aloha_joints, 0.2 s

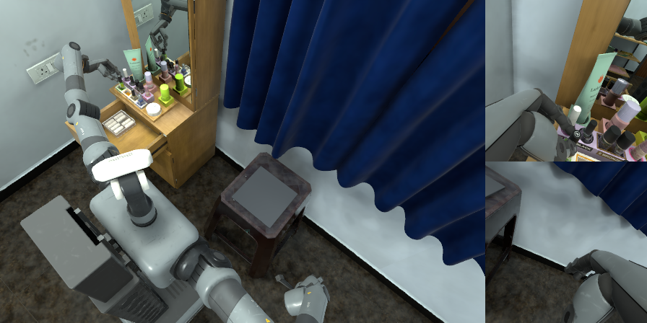R joints 38 127 -84 125 -138 12 -106, 339 -469 132, 0 0 -100, 97 -25 -1, 96, tips 17 -13 122, 29 106 123, 6 107 125, -18 107 121. L joints 18 74 23 25 98 -81 -11, 420 750 236, 34 -67 -66, -82 -56 14, 0, tips 16 -35 123, 24 -57 125, 6 -45 64, -13 -42 57. Torso joints 413. Base. Camera -47 -330 1365, 43 28 -86, 68 -72 11
[0.321, 1.295, 0.403, 0.429, 1.716, -1.406, -0.184, 0.00, 0.016, -0.035, 0.123, 0.024, -0.057, 0.125, 0.006, -0.045, 0.064, -0.013, -0.042, 0.057, 0.664, 2.213, -1.458, 2.178, -2.417, 0.218, -1.852, 1.00, 0.017, -0.013, 0.122, 0.029, 0.106, 0.123, 0.006, 0.107, 0.125, -0.018, 0.107, 0.121, 0.413, 0.000, 0.000, 0.000]

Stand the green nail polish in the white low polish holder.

[0.330, 1.297, 0.399, 0.419, 1.711, -1.409, -0.189, 0.00, 0.019, -0.043, 0.121, 0.024, -0.049, 0.123, 0.006, -0.045, 0.064, -0.013, -0.042, 0.057, 0.664, 2.213, -1.459, 2.178, -2.417, 0.217, -1.851, 1.00, 0.017, -0.013, 0.122, 0.029, 0.106, 0.124, 0.006, 0.107, 0.125, -0.018, 0.107, 0.121, 0.413, 0.000, 0.000, 0.000]
